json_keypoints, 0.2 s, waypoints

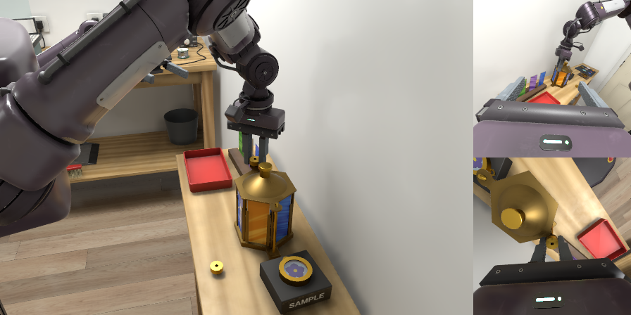R 510 -23 1003, 0 0 -100, -60 80 0, 23. L 428 298 1106, 41 -90 -14, -89 -43 17, 110. Base. Camera 148 -655 1449, 38 76 -52, 89 -45 -1
{"right": {"points": [510.4, -22.6, 1122.6, 523.2, -40.2, 1002.6, 497.3, -5.6, 1002.5]}, "left": {"points": [379.5, 406.2, 1122.7, 370.4, 270.2, 1117.5, 485.9, 325.4, 1095.0]}, "base": [0.0, 0.0, 0.000]}

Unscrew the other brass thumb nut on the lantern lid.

{"right": {"points": [510.6, -22.4, 1122.8, 519.6, -27.2, 1002.8, 501.5, -18.5, 1002.8]}, "left": {"points": [379.3, 406.2, 1122.6, 370.3, 270.1, 1117.3, 485.8, 325.4, 1094.9]}, "base": [-0.1, -0.2, 0.000]}
